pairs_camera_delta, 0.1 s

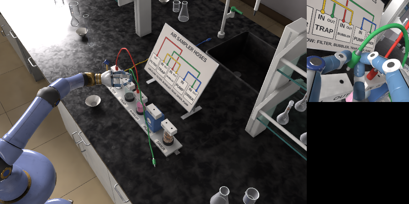R -127 -129 1610, 100 -4 4, 5 75 -66, 10, tips 0 -19 147, 9 6 148, -6 7 147. Base. Camera 2152, 0 -66 -76

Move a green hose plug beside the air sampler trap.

position x=-3 y=+3 z=+3 rotation rx=+0.5 ry=-1.3 rz=+1.2 grip=-10 thumb thumb_x=+0 thumb_y=+27 thumb_z=-15 index index_x=-1 index_y=-15 index_z=-5 middle middle_x=+5 middle_y=-17 middle_z=-7 | base forward=+0 left=+0 turn_left=+0.0
